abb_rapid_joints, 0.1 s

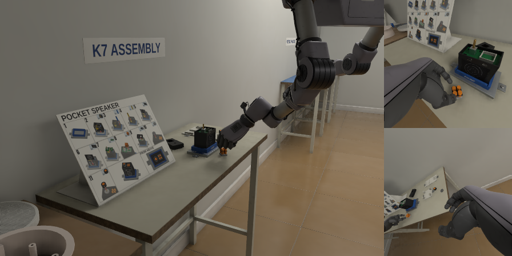R joints 25 0 68 53 -96 7, 474 -77 193, -66 63 -41, 75 48 -46, 43, tips 15 18 124, 23 76 126, 5 76 125, -11 40 66, -27 37 59. L joints -37 3 93 -47 -50 143, 204 389 48, 46 0 -89, 19 -98 10, 15, tips 15 -26 124, 22 -67 126, 5 -44 74, -11 -40 66, -27 -38 59. Torso joints 654. Base. Camera -999 869 491, 93 -26 -27, -27 -96 0
T_ROB_R: MoveAbsJ [24.8,-0.2,67.6,52.8,-95.9,7.2], vmax, fine, tool0;
T_ROB_R: g_MoveTo 43.2;
T_ROB_R: Set_thumb [15.2,17.7,124.2];
T_ROB_R: Set_index [23.1,76.1,125.6];
T_ROB_R: Set_middle [5.0,75.6,125.0];
T_ROB_R: Set_ring [-11.3,40.4,66.0];
T_ROB_R: Set_little [-27.0,37.4,59.4];
T_ROB_L: MoveAbsJ [-37.1,3.1,92.9,-46.9,-50.5,142.9], vmax, fine, tool0;
T_ROB_L: g_MoveTo 14.7;
T_ROB_L: Set_thumb [15.0,-25.8,124.3];
T_ROB_L: Set_index [22.3,-67.3,125.7];
T_ROB_L: Set_middle [5.0,-43.6,74.3];
T_ROB_L: Set_ring [-11.3,-40.3,65.9];
T_ROB_L: Set_little [-27.1,-37.7,59.3];
Set_torso [654.2];
Set_base [0.0,0.0,0.0];

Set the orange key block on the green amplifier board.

T_ROB_R: g_MoveTo 43.3;
T_ROB_R: Set_thumb [15.0,17.2,124.2];
T_ROB_R: Set_index [23.4,76.1,125.5];
T_ROB_R: Set_middle [5.0,75.7,125.0];
T_ROB_R: Set_ring [-11.4,40.4,66.1];
T_ROB_R: Set_little [-27.2,37.4,59.5];
T_ROB_L: MoveAbsJ [-34.6,2.9,88.7,-48.0,-49.5,144.7], vmax, fine, tool0;
T_ROB_L: g_MoveTo 21.0;
T_ROB_L: Set_thumb [15.1,-21.6,124.3];
T_ROB_L: Set_index [23.2,-71.2,125.7];
T_ROB_L: Set_middle [5.0,-43.7,74.3];
T_ROB_L: Set_ring [-11.5,-40.2,65.3];
T_ROB_L: Set_little [-27.2,-37.9,59.2];
Set_base [-0.1,0.0,0.0];
